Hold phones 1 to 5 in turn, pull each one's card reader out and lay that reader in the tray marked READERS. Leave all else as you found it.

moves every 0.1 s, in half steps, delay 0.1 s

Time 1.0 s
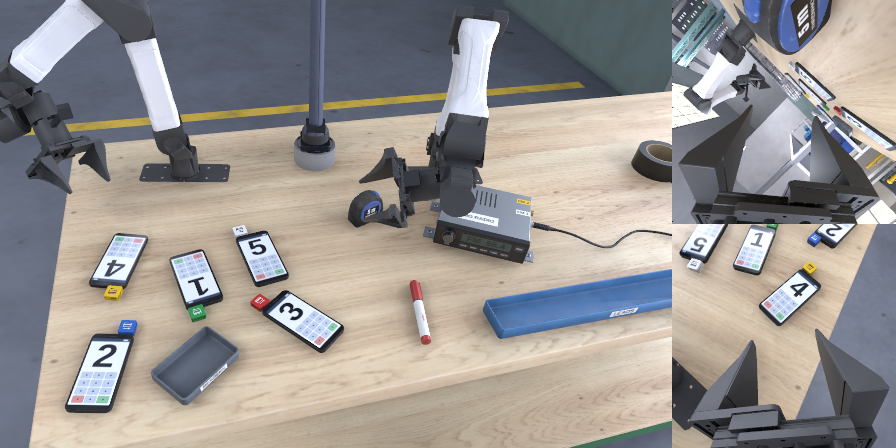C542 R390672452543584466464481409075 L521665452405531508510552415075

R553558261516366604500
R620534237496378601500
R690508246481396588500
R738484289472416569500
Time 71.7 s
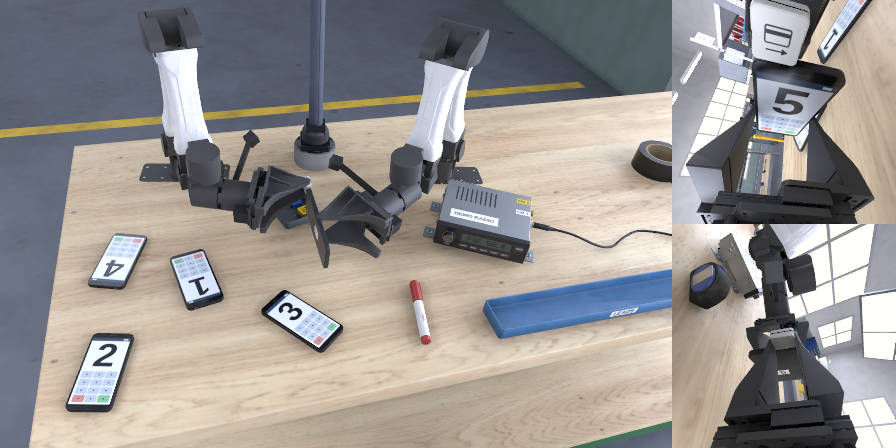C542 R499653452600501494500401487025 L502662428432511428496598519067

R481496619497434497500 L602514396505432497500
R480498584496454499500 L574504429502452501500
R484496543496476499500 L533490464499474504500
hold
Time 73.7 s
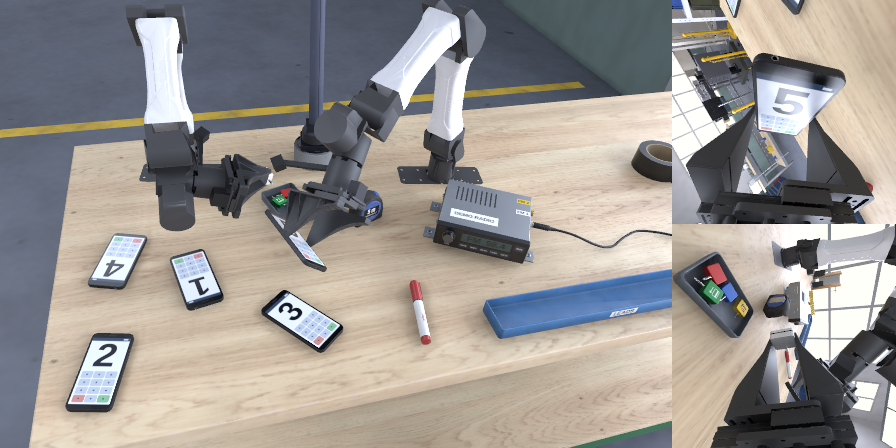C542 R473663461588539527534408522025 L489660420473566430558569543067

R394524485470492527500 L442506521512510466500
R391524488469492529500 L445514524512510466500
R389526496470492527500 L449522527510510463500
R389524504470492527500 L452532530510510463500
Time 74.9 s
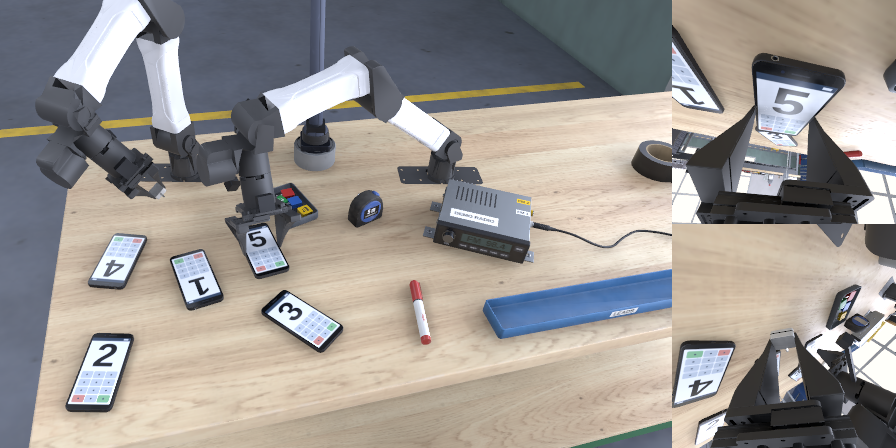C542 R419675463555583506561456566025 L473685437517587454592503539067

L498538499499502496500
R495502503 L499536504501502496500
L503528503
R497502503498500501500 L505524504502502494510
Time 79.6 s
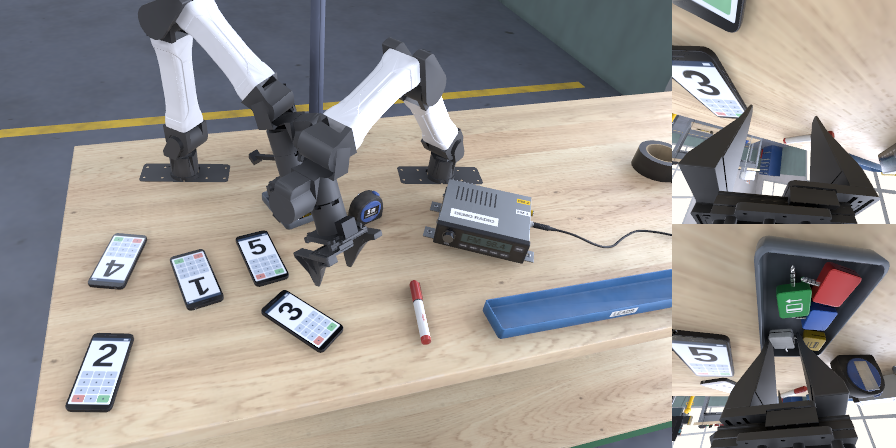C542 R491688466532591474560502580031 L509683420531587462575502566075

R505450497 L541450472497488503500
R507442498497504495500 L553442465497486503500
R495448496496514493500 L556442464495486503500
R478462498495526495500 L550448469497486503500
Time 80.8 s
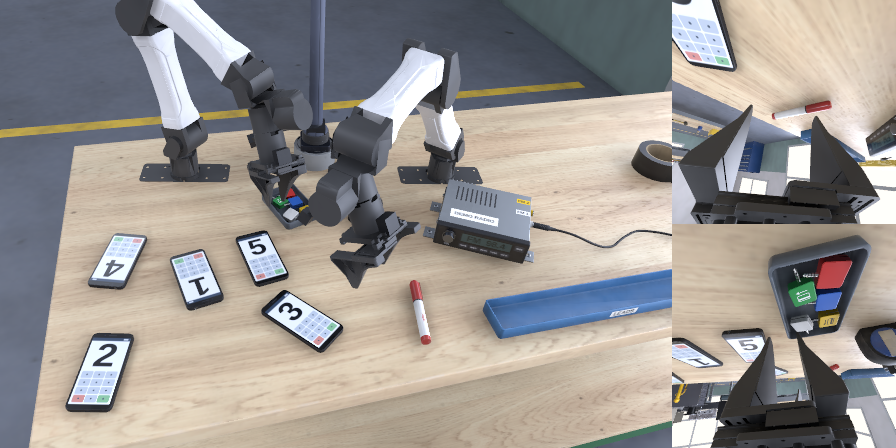C542 R482679467527588460582501557031 L524673411536587467564502576075

hold
R498508508499500498487
R498516514
R496524515500500500500
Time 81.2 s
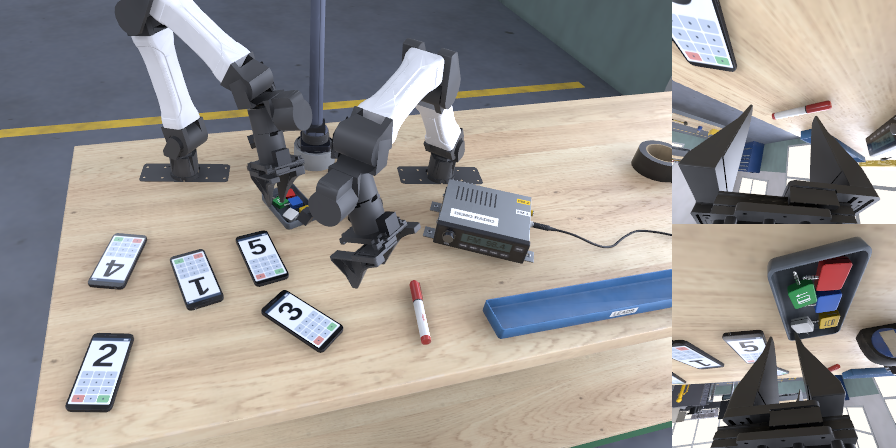C542 R482681468527588460582500557018 L524673411536587467564502576075

R497528510501500502500
R496532505
R497536503
R495534503
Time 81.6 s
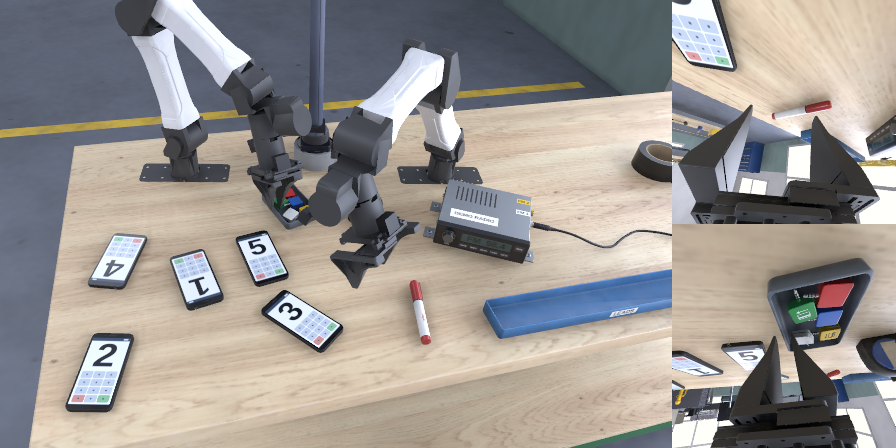C542 R482685469527588461582500557018 L524673411536587467564502576075

R498526501
R498516501
hold
hold
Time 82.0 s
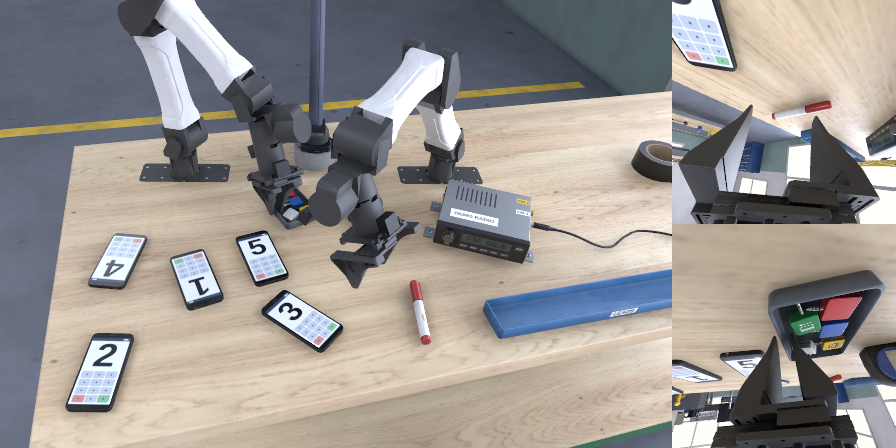C542 R482688469527588461582500557018 L524673411536587467564502576075

R498508501499500502482
hold
hold
hold
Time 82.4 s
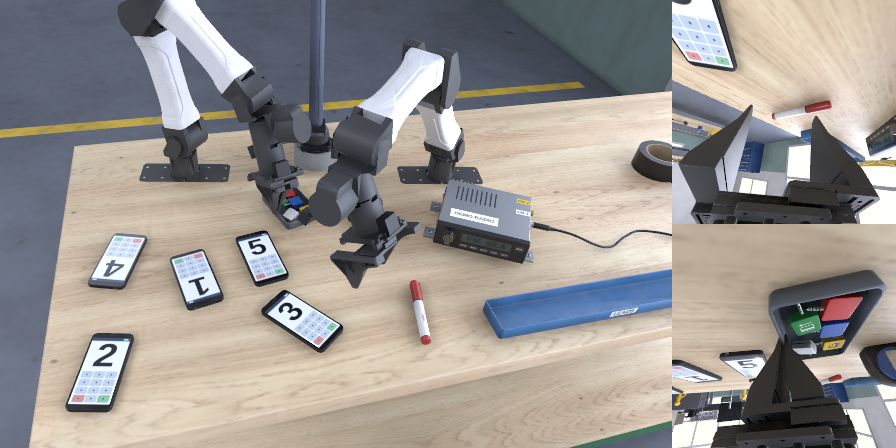C542 R482688469527588461582500557002 L524673411536587467564502576075

R498504501
R500484500500500500500
R504464495499504498500
R500450479497514497500
R496442455496524493500
R486450425497534495500
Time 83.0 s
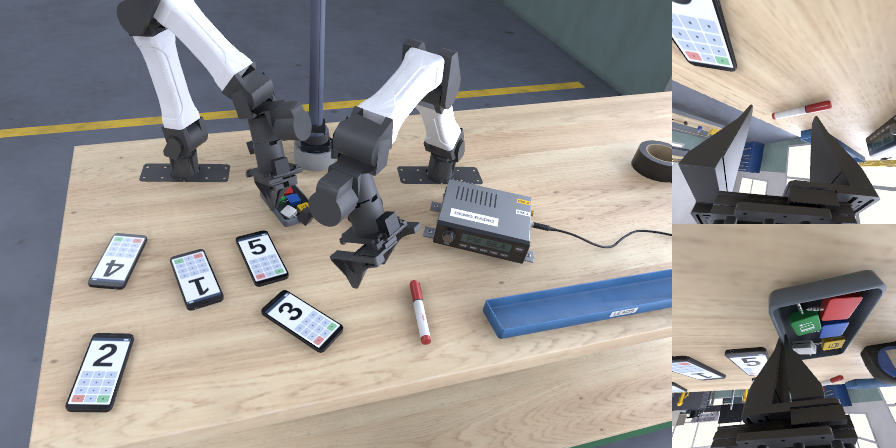C542 R480684468523589460585502553002 L524673411536587467564502576075

R474460401499538498500
R466468386499542498500
R461476381501542498500
R458482378501540498500
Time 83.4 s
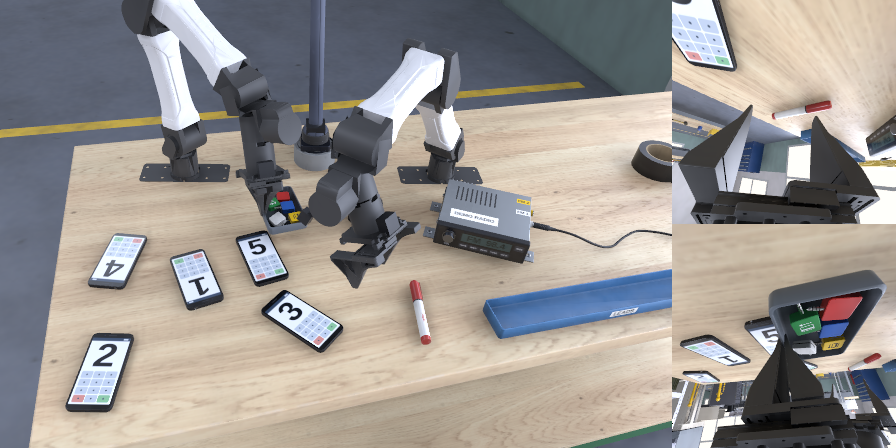C542 R474678450513588455595501531002 L524673411536587467564502576075

R459486374501540498500
R457486373498540499500
R457486373498542499500
R457488373497544497500
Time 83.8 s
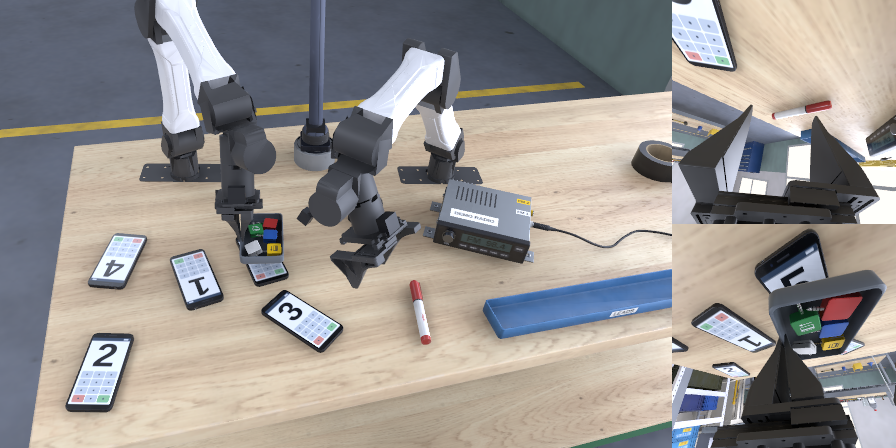C542 R465676428501589453600502506002 L524673411536587467564502576075

R454492375499544498500
R452496376498542499500
R451500378498542499500
R453506379498542499500
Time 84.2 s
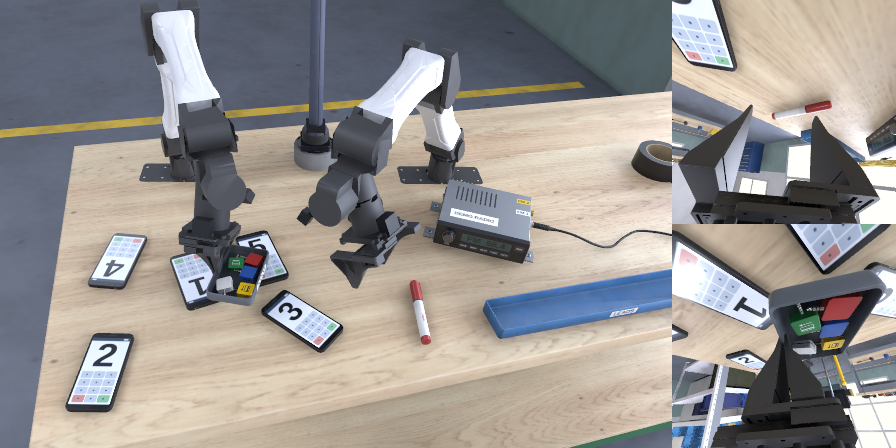C542 R457676406490588454598501480002 L524673411536587467564502576075

R453510379500544500500
R457514394500540500500
R464516415500536500500
R472520438500532500500
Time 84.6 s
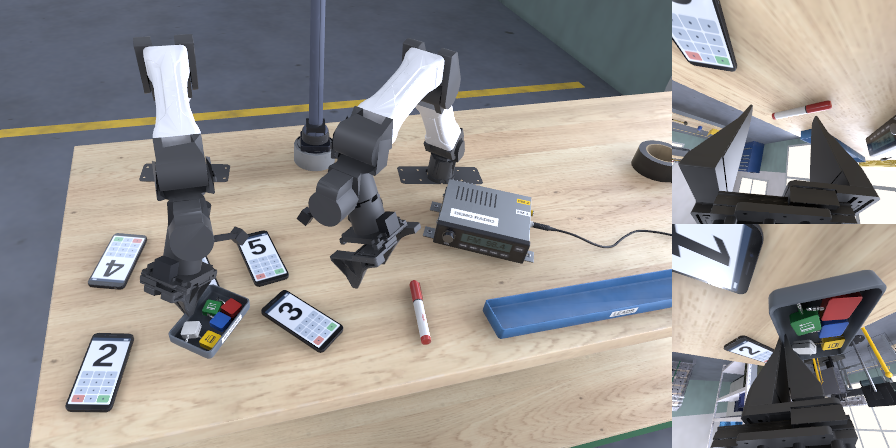C542 R449678385479588458590501456002 L524673411536587467564502576075

R480522455498528499500
R485520471498520499500
R490514483500514500500
R493506488
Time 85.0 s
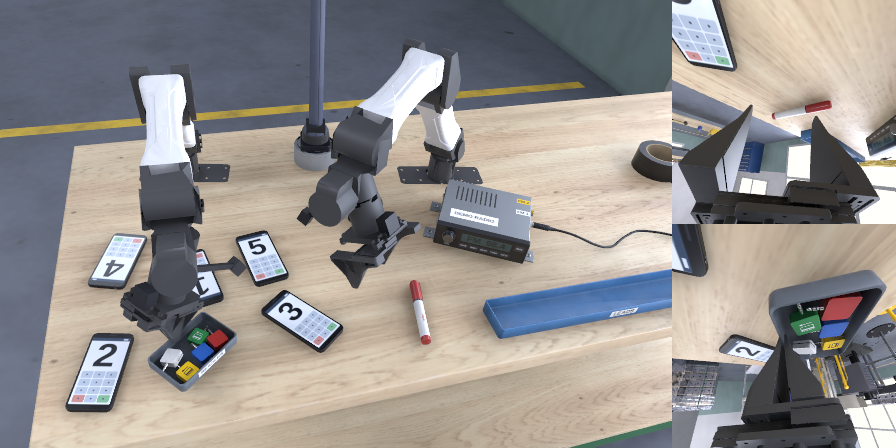C542 R446682379473589462582501443002 L524673411536587467564502576075

hold
hold
R498504491494502500500
R500512494492502500500
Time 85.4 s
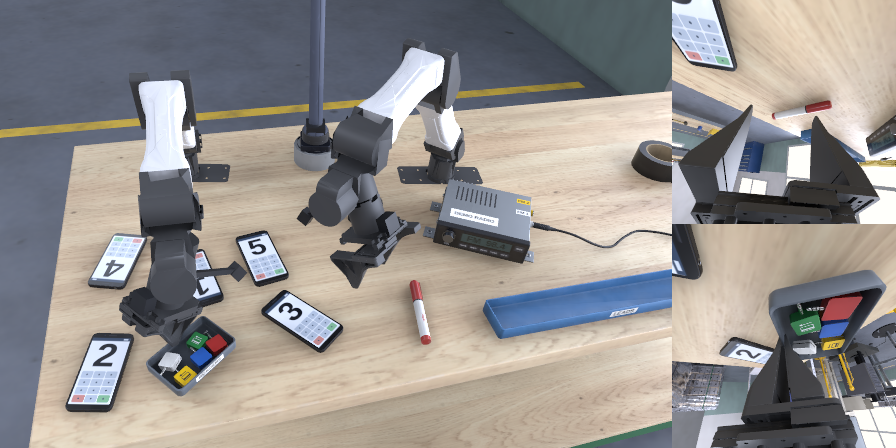C542 R446683378473589462582500442002 L524673411536587467564502576075

R496530499496502501500
R495536503499502502500
R497520495
R498522501500502500500
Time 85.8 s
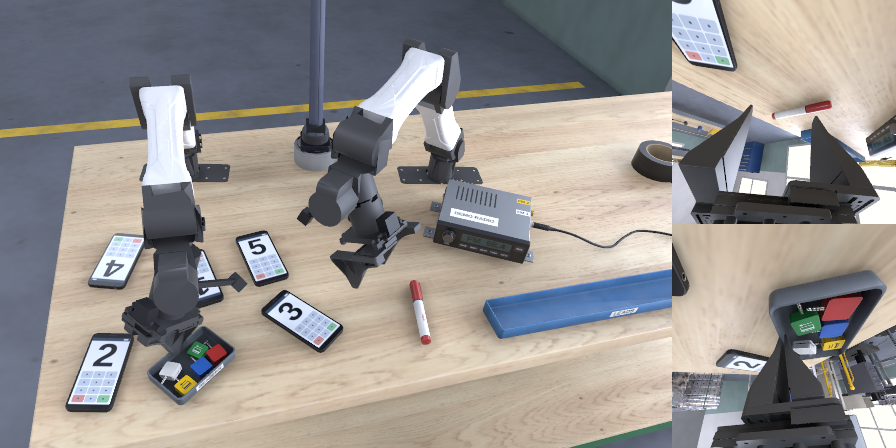C542 R446688378472588461582500442002 L524673411536587467564502576075

hold
R498522506502500499512
hold
R502520507
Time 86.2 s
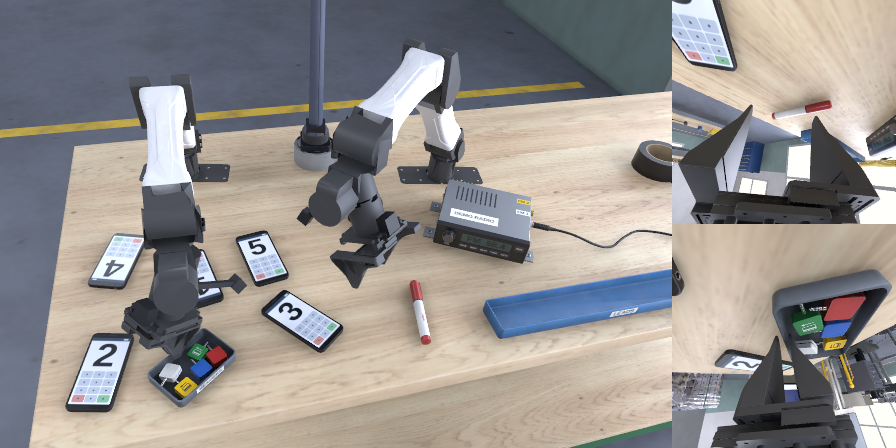C542 R446689377472588461581500442014 L524673411536587467564502576075

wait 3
R501490502500500500500
R501462498498500499500
R499442498
R503428497494500498540
R500424515494500498540
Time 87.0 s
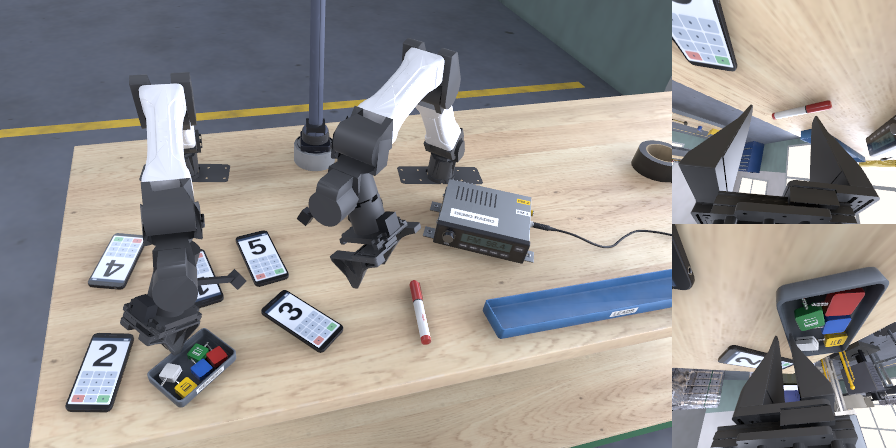C542 R446684378472588462581501442014 L524673411536587467564502576075

R499420541498500499540
R492416566498500499530
R487422584
R486440587
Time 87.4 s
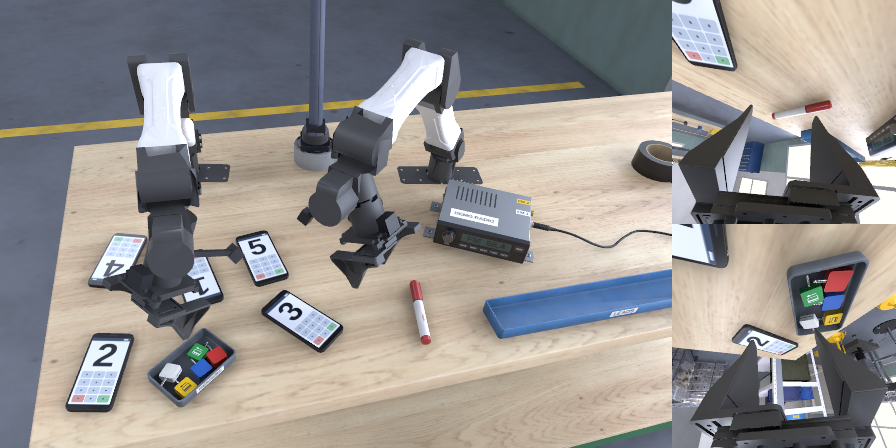C542 R445671386472588461582501442074 L524673411536587467564502577075

R488458578
R492474558
R493484540
R495488524
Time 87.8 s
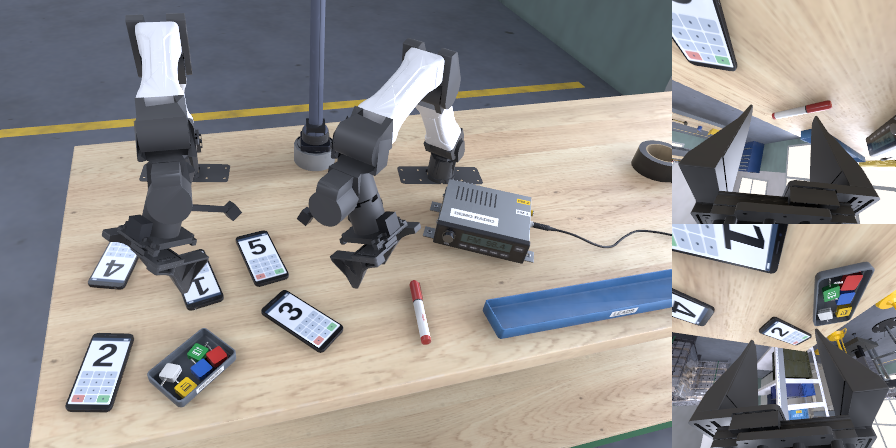C542 R443665398472588462582501442074 L524673411536587467564502577075

hold
hold
hold
hold
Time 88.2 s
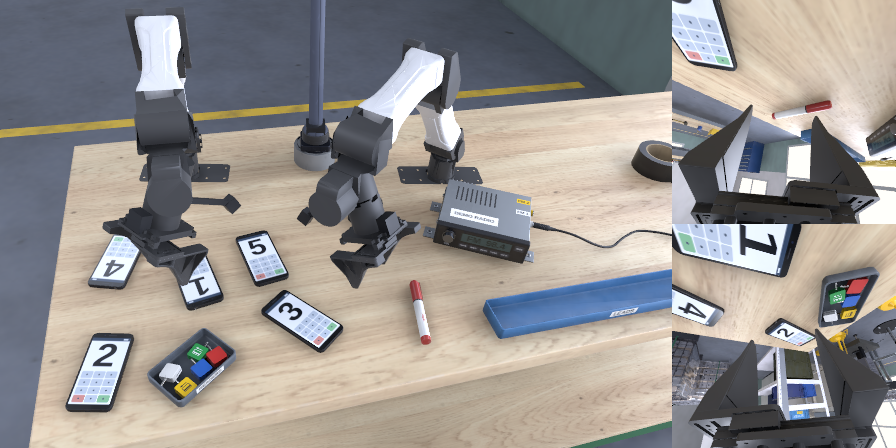C542 R442665400472588462582501442074 L524673411536587467564502577075

hold
hold
hold
hold
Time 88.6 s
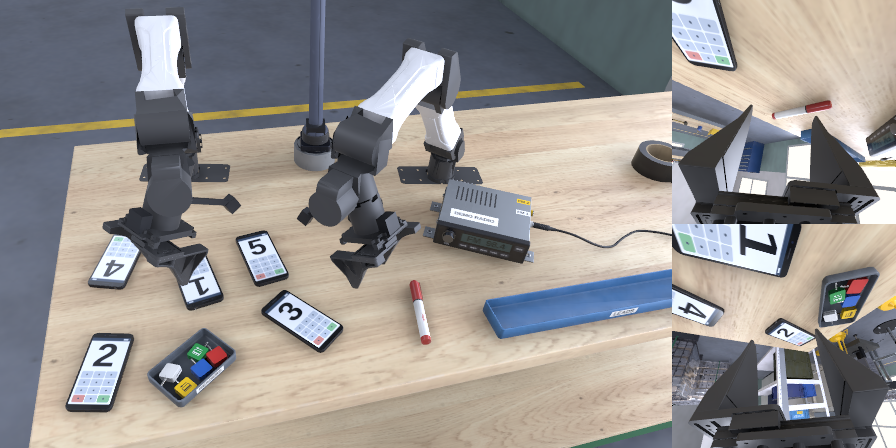C542 R442665400472588462582501442074 L524673411536587467564502577075

hold
hold
hold
hold
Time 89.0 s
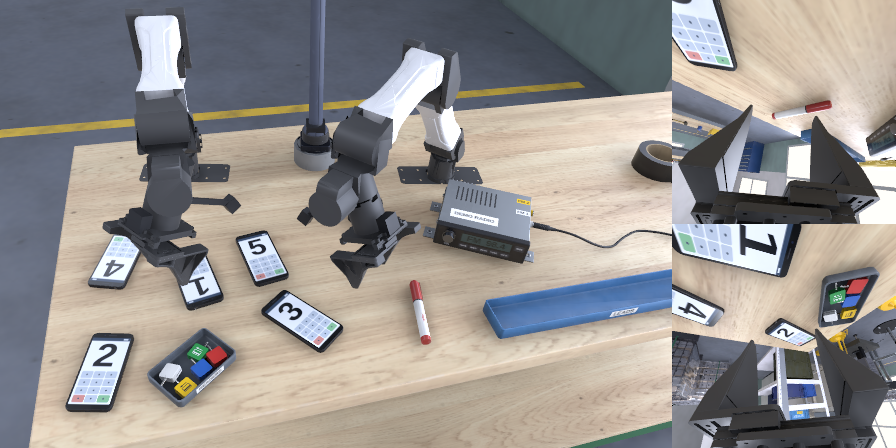C542 R442665400472588462582501442074 L524673411536587467564502577075

done
